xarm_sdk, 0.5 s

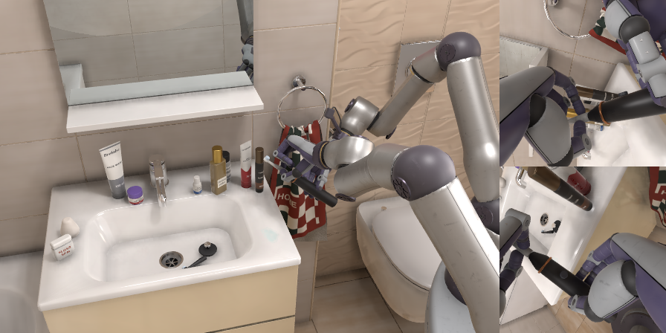R 434 -294 921, 2 96 -26, 65 -22 -73, 22, tips 17 31 137, 24 69 138, 6 70 138, -13 68 133. L 527 -273 975, 67 8 -74, -41 87 -28, 0, tips 15 -40 114, 24 -61 114, 6 -32 78, -11 -27 70. Camera 356 778 1735, 18 -80 -57, -98 -22 -1
right.set_servo_cartesian([433.7, -293.9, 920.6, -110.0, -39.3, 11.5])
right.set_gripper_position(180)
right.move_thumb(17.5, 30.6, 137.1)
right.move_index(24.1, 69.4, 138.4)
right.move_middle(5.5, 69.6, 137.6)
right.move_ring(-13.3, 68.4, 133.2)
left.set_servo_cartesian([526.6, -272.8, 974.7, -159.4, 37.9, -141.6])
left.set_gripper_position(0)
left.move_thumb(15.3, -39.5, 114.4)
left.move_index(24.0, -61.3, 114.1)
left.move_middle(5.5, -31.9, 78.4)
left.move_ring(-11.0, -27.5, 70.3)

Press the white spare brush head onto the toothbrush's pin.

right.set_servo_cartesian([433.7, -293.9, 920.8, -110.0, -39.3, 11.5])
right.set_gripper_position(59)
right.move_thumb(21.3, 74.7, 117.8)
right.move_index(22.1, 42.7, 126.5)
right.move_middle(5.5, 56.5, 132.1)
right.move_ring(-13.4, 63.5, 131.5)
left.set_servo_cartesian([526.6, -272.7, 973.9, -159.5, 37.8, -141.6])
left.set_gripper_position(49)
left.move_thumb(17.5, -30.4, 113.5)
left.move_index(25.1, -71.5, 114.0)
left.move_middle(5.5, -33.8, 91.9)
left.move_ring(-11.0, -28.4, 82.8)
